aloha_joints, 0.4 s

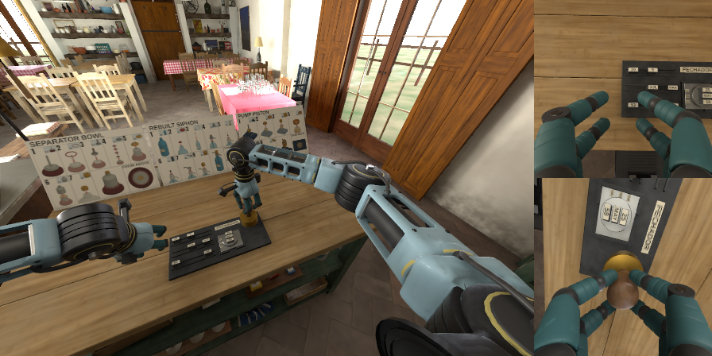R joints 79 27 -79 76 -101 93 -147, 552 -130 132, 0 0 -100, 97 25 0, 12, tips 19 -14 129, 19 14 130, -19 13 129, -19 -13 129. L joints 115 48 -120 124 -110 65 -10, 489 162 171, 45 0 -89, 0 -100 0, 33, tips 19 24 131, 19 -24 131, -19 -24 131, -19 24 131. Torso joints 717. Base. Camera 134 -32 608, 72 -29 -63, -38 -93 0
[2.010, 0.845, -2.094, 2.159, -1.920, 1.136, -0.170, 0.29, 0.019, 0.024, 0.131, 0.019, -0.024, 0.131, -0.019, -0.024, 0.131, -0.019, 0.024, 0.131, 1.385, 0.469, -1.386, 1.320, -1.758, 1.625, -2.559, 0.10, 0.019, -0.014, 0.129, 0.019, 0.014, 0.130, -0.019, 0.013, 0.129, -0.019, -0.013, 0.129, 0.717, 0.000, 0.000, 0.000]

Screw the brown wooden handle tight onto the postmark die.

[2.009, 0.845, -2.094, 2.160, -1.920, 1.136, -0.170, 0.29, 0.019, 0.024, 0.131, 0.019, -0.025, 0.131, -0.019, -0.024, 0.131, -0.019, 0.025, 0.131, 1.390, 0.325, -1.400, 1.358, -1.762, 1.644, -2.380, 0.00, 0.018, -0.004, 0.126, 0.019, -0.001, 0.123, -0.019, -0.001, 0.124, -0.019, 0.001, 0.124, 0.717, 0.000, 0.000, 0.000]
